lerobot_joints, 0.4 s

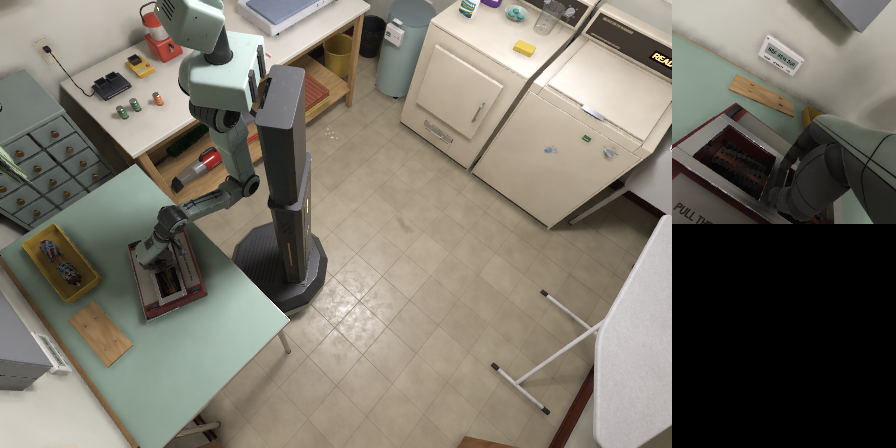R joints -63 -8 132 -18 -91 25, 301 339 90, 0 0 -100, 84 55 0, 15, tips 19 34 149, 20 82 150, 8 54 76, -13 51 67. Torso joints 734. Base. Camera -313 718 1359, 0 -45 -89, -99 -13 6
{"j1.pos": -63.3, "j2.pos": -7.9, "j3.pos": 131.8, "j4.pos": -17.6, "j5.pos": -90.9, "j6.pos": 24.8, "grip.pos": 13, "thumb_x.pos": 19.1, "thumb_y.pos": 34.0, "thumb_z.pos": 148.8, "index_x.pos": 20.0, "index_y.pos": 81.7, "index_z.pos": 150.2, "middle_x.pos": 8.4, "middle_y.pos": 53.8, "middle_z.pos": 76.2, "ring_x.pos": -13.4, "ring_y.pos": 51.4, "ring_z.pos": 66.9, "t1.pos": 733.7, "forward.pos": 0.0, "left.pos": 0.0, "turn_left.pos": 0.0}

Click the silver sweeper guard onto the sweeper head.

{"j1.pos": -63.4, "j2.pos": -8.9, "j3.pos": 130.9, "j4.pos": -17.8, "j5.pos": -88.8, "j6.pos": 25.9, "grip.pos": 0, "thumb_x.pos": 20.3, "thumb_y.pos": 47.5, "thumb_z.pos": 145.3, "index_x.pos": 21.9, "index_y.pos": 68.2, "index_z.pos": 147.2, "middle_x.pos": 8.4, "middle_y.pos": 53.9, "middle_z.pos": 76.2, "ring_x.pos": -13.3, "ring_y.pos": 51.0, "ring_z.pos": 67.6, "t1.pos": 733.8, "forward.pos": 0.0, "left.pos": 0.0, "turn_left.pos": 0.0}
